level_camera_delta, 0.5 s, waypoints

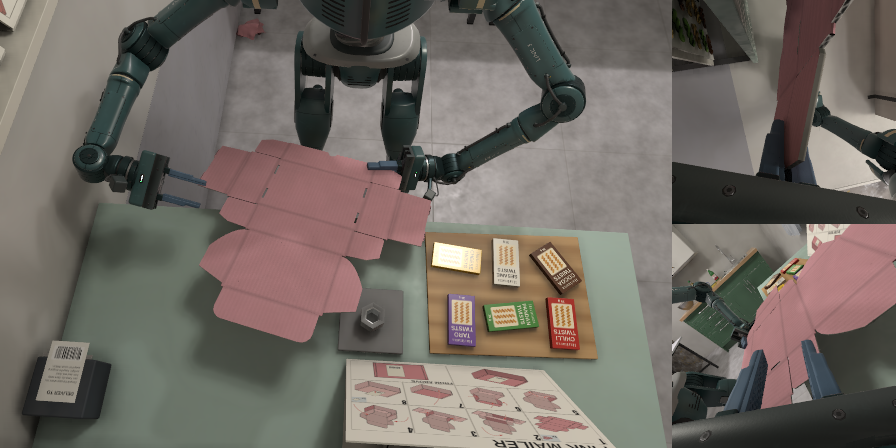R -283 890 432, 95 27 -18, -28 40 -88, 36. L 91 1040 574, -99 -15 -8, 11 -93 36, 3. Base. Camera 1063, 0 93 38, 100 0 0

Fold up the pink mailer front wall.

R500520500525500492500 L500500500499500501497
